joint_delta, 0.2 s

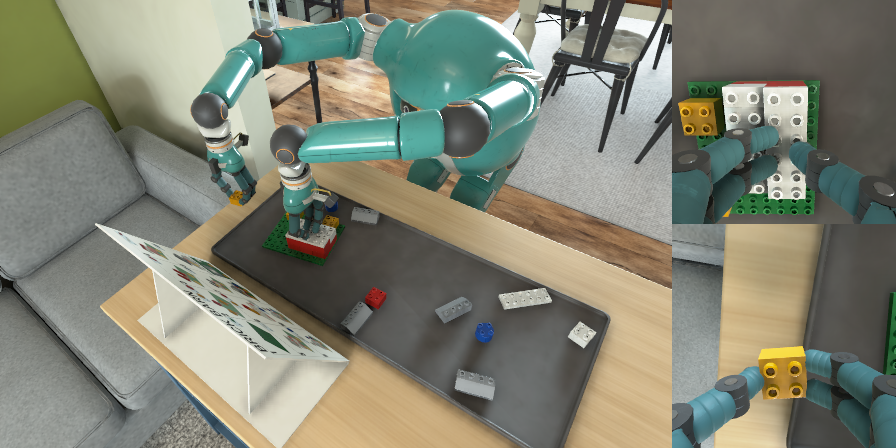R joints 127 44 -86 58 103 -90 -74, 655 -120 73, 1 0 -100, -41 91 0, 25, tips 0 -22 145, 12 20 146, -12 21 145. L joints 135 49 -98 75 -67 83 73, 601 99 76, -2 -1 -100, 92 38 -2, 7, tips 0 12 145, 12 -12 147, -12 -12 147. Torso joints 336. Base. Camera 921 679 775, -39 -57 -72, -77 63 -8

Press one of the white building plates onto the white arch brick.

R500500500501500500501485t500531485i500474488m500477491 L507516501515502506506512t500507500i500494500m500493500 B500500500
